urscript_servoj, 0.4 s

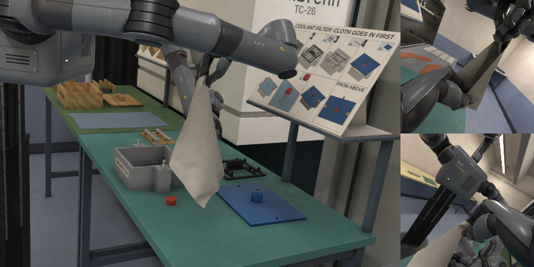R joints 87 33 -88 59 -27 109 65, 457 7 1193, -40 12 -91, -86 29 42, 0, tips 14 43 123, 24 49 125, 6 52 125, -13 47 121. L joints 55 68 -96 104 10 36 119, 438 38 1036, -55 -75 -38, -80 59 -1, 0, tips 16 -39 124, 24 -50 125, 6 -49 125, -13 -48 121. Torso joints 783. Base. Camera 558 -1060 1366, -9 96 -28, 99 12 10
servoj([1.5158, 0.5707, -1.5344, 1.0294, -0.4665, 1.9014, 1.1260]) # right
rq_move(255) # right
set_thumb([0.014, 0.043, 0.123]) # right
set_index([0.024, 0.049, 0.125]) # right
set_middle([0.006, 0.052, 0.125]) # right
set_ring([-0.013, 0.047, 0.121]) # right
servoj([0.9628, 1.1947, -1.6808, 1.8193, 0.1667, 0.6200, 2.0844]) # left
rq_move(255) # left
set_thumb([0.016, -0.039, 0.124]) # left
set_index([0.024, -0.050, 0.125]) # left
set_middle([0.006, -0.049, 0.125]) # left
set_ring([-0.013, -0.048, 0.121]) # left
set_torso([0.783])
set_base([0.000, 0.000, 0.0000])

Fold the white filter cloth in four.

servoj([1.5162, 0.5701, -1.5346, 1.0286, -0.4667, 1.9027, 1.1252]) # right
rq_move(254) # right
set_thumb([0.022, 0.076, 0.105]) # right
set_index([0.022, 0.028, 0.114]) # right
set_middle([0.006, 0.039, 0.118]) # right
set_ring([-0.012, 0.047, 0.121]) # right
set_thumb([0.022, -0.075, 0.105]) # left
set_index([0.022, -0.028, 0.114]) # left
set_middle([0.006, -0.037, 0.118]) # left
set_ring([-0.013, -0.047, 0.121]) # left
set_base([0.000, 0.000, -0.0001])
